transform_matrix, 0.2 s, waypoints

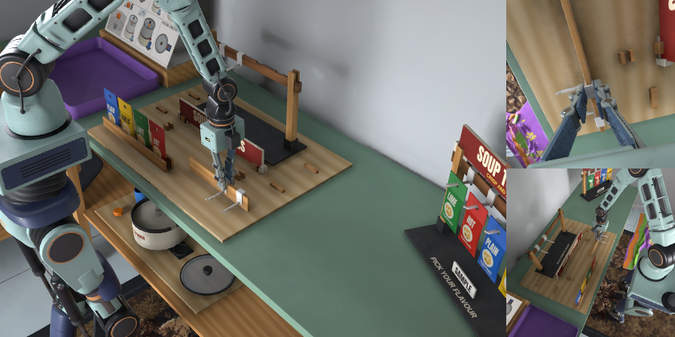R 396 -227 60, 3 0 -100, 100 1 3, 14. Base. Camera -392 -1250 1050, 53 61 -59, 76 -65 0
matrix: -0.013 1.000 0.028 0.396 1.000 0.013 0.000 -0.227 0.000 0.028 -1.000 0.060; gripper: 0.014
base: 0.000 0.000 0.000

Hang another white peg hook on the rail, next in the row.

matrix: -0.013 1.000 0.028 0.402 1.000 0.013 0.000 -0.219 0.000 0.028 -1.000 0.110; gripper: 0.010
